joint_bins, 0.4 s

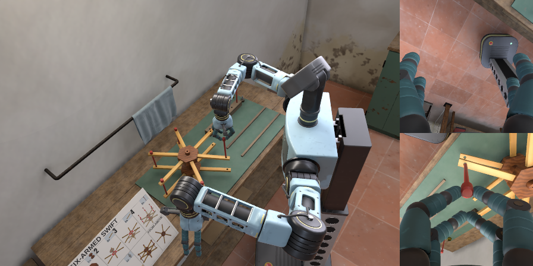R joints 95 40 -84 120 95 -102 64, 383 -121 333, 3 -11 -99, 96 28 0, 10, tips 19 -12 130, 19 14 130, -19 6 128, -19 -6 128. L joints 2 121 13 98 -57 99 -76, 390 420 482, 0 0 -100, 0 -100 0, 112, tips 19 66 131, 19 -66 131, -19 -66 131, -19 66 131. Torso joints 787. Base. Camera 199 839 1404, 20 -65 -73, -98 -17 -11

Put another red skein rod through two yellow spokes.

117 131 116 131 111 140 128 0 128 128 128 128 128 128 128 128 128 128 128 128 128 128 128 127 128 128 128 255 128 128 128 128 128 128 128 128 128 128 128 128 128 128 128 128
